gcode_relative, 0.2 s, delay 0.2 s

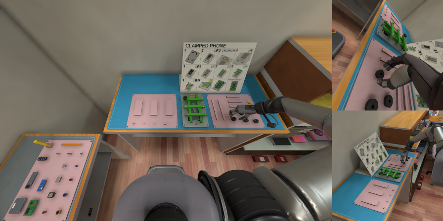R 416 -407 32, 0 0 -100, 43 90 0, 34, tips 12 16 104, 20 63 106, 5 63 105, -9 34 55. Base. Head 0 59. Camera 118 -3 603, 52 0 -86, 0 -100 0

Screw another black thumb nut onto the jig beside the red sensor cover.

G91 G1 X0.1 Y0.0 Z-6.3 A0.0 B0.0 C0.0 S24.5
M100 (thumb) -0.1 5.2 0.0
M100 (index) 0.0 -6.5 0.0
M100 (middle) 0.1 -4.1 0.1
